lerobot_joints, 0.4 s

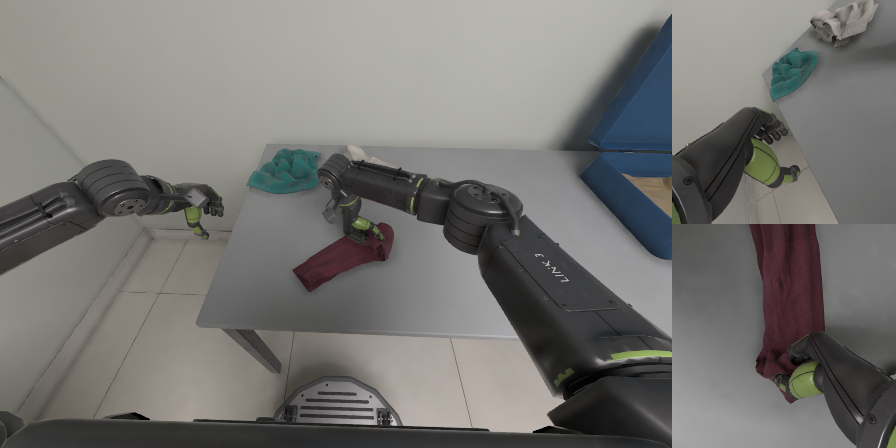R joints 77 2 -94 56 72 -101 -23, 491 -99 806, -19 -86 -48, 10 47 -88, 3, tips 15 39 123, 21 57 125, 4 58 125, -12 54 122, -28 55 109. L joints 61 74 -63 122 57 -66 45, 459 302 899, 0 0 -100, -100 9 0, 51, tips 15 -14 124, 21 -80 125, 4 -80 125, -13 -80 122, -28 -83 110. Torso joints 367. Base. Head 1 50. Camera 100 4 1332, 64 2 -77, 3 -100 0
{"right_j1.pos": 76.9, "right_j2.pos": 2.0, "right_j3.pos": -94.1, "right_j4.pos": 55.9, "right_j5.pos": 72.2, "right_j6.pos": -101.3, "right_j7.pos": -22.6, "right_grip.pos": 3, "right_thumb_x.pos": 15.2, "right_thumb_y.pos": 39.4, "right_thumb_z.pos": 123.2, "right_index_x.pos": 20.8, "right_index_y.pos": 56.8, "right_index_z.pos": 124.7, "right_middle_x.pos": 3.7, "right_middle_y.pos": 57.9, "right_middle_z.pos": 124.8, "right_ring_x.pos": -12.3, "right_ring_y.pos": 53.5, "right_ring_z.pos": 122.0, "right_little_x.pos": -27.8, "right_little_y.pos": 54.7, "right_little_z.pos": 109.2, "left_j1.pos": 60.5, "left_j2.pos": 74.0, "left_j3.pos": -62.6, "left_j4.pos": 121.7, "left_j5.pos": 57.2, "left_j6.pos": -65.8, "left_j7.pos": 45.3, "left_grip.pos": 53, "left_thumb_x.pos": 15.2, "left_thumb_y.pos": -13.9, "left_thumb_z.pos": 124.2, "left_index_x.pos": 20.9, "left_index_y.pos": -80.0, "left_index_z.pos": 125.2, "left_middle_x.pos": 3.7, "left_middle_y.pos": -80.5, "left_middle_z.pos": 125.4, "left_ring_x.pos": -12.7, "left_ring_y.pos": -80.5, "left_ring_z.pos": 121.8, "left_little_x.pos": -27.7, "left_little_y.pos": -83.3, "left_little_z.pos": 109.6, "t1.pos": 367.4, "forward.pos": 0.0, "left.pos": 0.0, "turn_left.pos": 0.0, "pan.pos": 1.5, "tilt.pos": 49.9}

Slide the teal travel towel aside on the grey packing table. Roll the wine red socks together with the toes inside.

{"right_j1.pos": 76.5, "right_j2.pos": 4.6, "right_j3.pos": -91.9, "right_j4.pos": 59.3, "right_j5.pos": 72.8, "right_j6.pos": -98.6, "right_j7.pos": -22.1, "right_grip.pos": 6, "right_thumb_x.pos": 15.2, "right_thumb_y.pos": 36.3, "right_thumb_z.pos": 123.7, "right_index_x.pos": 20.9, "right_index_y.pos": 58.8, "right_index_z.pos": 125.2, "right_middle_x.pos": 3.6, "right_middle_y.pos": 59.2, "right_middle_z.pos": 125.2, "right_ring_x.pos": -12.2, "right_ring_y.pos": 59.6, "right_ring_z.pos": 122.0, "right_little_x.pos": -27.8, "right_little_y.pos": 61.4, "right_little_z.pos": 109.2, "left_j1.pos": 60.5, "left_j2.pos": 74.0, "left_j3.pos": -62.6, "left_j4.pos": 121.7, "left_j5.pos": 57.2, "left_j6.pos": -65.7, "left_j7.pos": 45.3, "left_grip.pos": 54, "left_thumb_x.pos": 15.4, "left_thumb_y.pos": -14.1, "left_thumb_z.pos": 124.2, "left_index_x.pos": 20.8, "left_index_y.pos": -79.3, "left_index_z.pos": 125.2, "left_middle_x.pos": 3.7, "left_middle_y.pos": -80.4, "left_middle_z.pos": 125.4, "left_ring_x.pos": -12.7, "left_ring_y.pos": -80.0, "left_ring_z.pos": 121.9, "left_little_x.pos": -27.6, "left_little_y.pos": -83.3, "left_little_z.pos": 109.6, "t1.pos": 367.4, "forward.pos": -0.1, "left.pos": 0.0, "turn_left.pos": 0.0, "pan.pos": 1.5, "tilt.pos": 50.0}
